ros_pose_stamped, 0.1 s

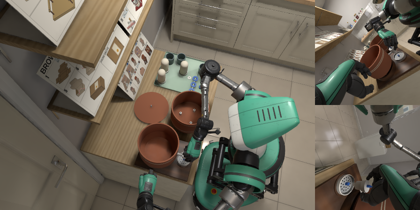R 361 129 130, 48 14 -87, -30 95 -1, 25, tips 15 19 124, 15 74 125, 6 43 69, -10 40 61, -22 39 55. L 499 332 246, 18 -25 -95, -3 97 -26, 24, tips 15 -27 124, 24 -66 126, 7 -66 125, -10 -41 66, -22 -39 60. Base. Camera 396 550 1556, 12 -42 -90, -96 -27 0
right_pose: {position: {x: 0.3611, y: 0.1291, z: 0.1300}, orientation: {x: -0.148, y: 0.955, z: 0.032, w: 0.255}}
right_gripper: {position: 0.0249}
right_thumb: {thumb_x: 0.0148, thumb_y: 0.0189, thumb_z: 0.1243}
right_index: {index_x: 0.0150, index_y: 0.0744, index_z: 0.1252}
right_middle: {middle_x: 0.0060, middle_y: 0.0432, middle_z: 0.0687}
right_ring: {ring_x: -0.0098, ring_y: 0.0401, ring_z: 0.0606}
right_little: {little_x: -0.0218, little_y: 0.0391, little_z: 0.0555}
left_pose: {position: {x: 0.4994, y: 0.3317, z: 0.2459}, orientation: {x: -0.025, y: 0.987, z: -0.129, w: 0.090}}
left_gripper: {position: 0.0238}
left_thumb: {thumb_x: 0.0153, thumb_y: -0.0273, thumb_z: 0.1245}
left_index: {index_x: 0.0242, index_y: -0.0663, index_z: 0.1255}
left_middle: {middle_x: 0.0065, middle_y: -0.0661, middle_z: 0.1253}
left_ring: {ring_x: -0.0099, ring_y: -0.0407, ring_z: 0.0663}
left_little: {little_x: -0.0215, little_y: -0.0386, little_z: 0.0600}
base: {forward: 0.0000, left: 0.0000, turn_left: 0.000}

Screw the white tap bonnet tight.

right_pose: {position: {x: 0.3615, y: 0.1288, z: 0.1296}, orientation: {x: -0.327, y: 0.910, z: 0.083, w: 0.241}}
right_gripper: {position: 0.0227}
right_thumb: {thumb_x: 0.0148, thumb_y: 0.0219, thumb_z: 0.1243}
right_index: {index_x: 0.0150, index_y: 0.0724, index_z: 0.1252}
right_middle: {middle_x: 0.0060, middle_y: 0.0432, middle_z: 0.0747}
right_ring: {ring_x: -0.0098, ring_y: 0.0400, ring_z: 0.0656}
right_little: {little_x: -0.0208, little_y: 0.0391, little_z: 0.0595}
left_pose: {position: {x: 0.4994, y: 0.3320, z: 0.2460}, orientation: {x: -0.025, y: 0.987, z: -0.129, w: 0.090}}
left_gripper: {position: 0.0245}
left_thumb: {thumb_x: 0.0154, thumb_y: -0.0272, thumb_z: 0.1245}
left_index: {index_x: 0.0242, index_y: -0.0667, index_z: 0.1255}
left_middle: {middle_x: 0.0067, middle_y: -0.0668, middle_z: 0.1253}
left_ring: {ring_x: -0.0099, ring_y: -0.0407, ring_z: 0.0658}
left_little: {little_x: -0.0213, little_y: -0.0386, little_z: 0.0600}
base: {forward: 0.0000, left: 0.0001, turn_left: 0.000}
